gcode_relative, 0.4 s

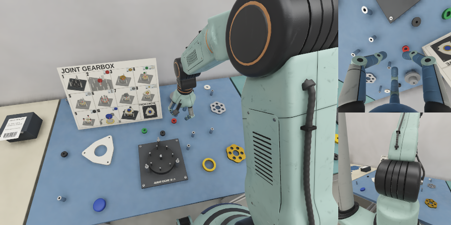R 463 59 108, -1 0 -100, 89 45 -1, 41, tips 0 -28 147, 24 14 146, -24 14 146. Base. Camera 43 197 700, 59 -11 -80, -18 -98 0

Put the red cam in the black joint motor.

G91 G1 X19.0 Y19.7 Z-39.7 A-0.4 B-0.3 C-9.2 S40.7
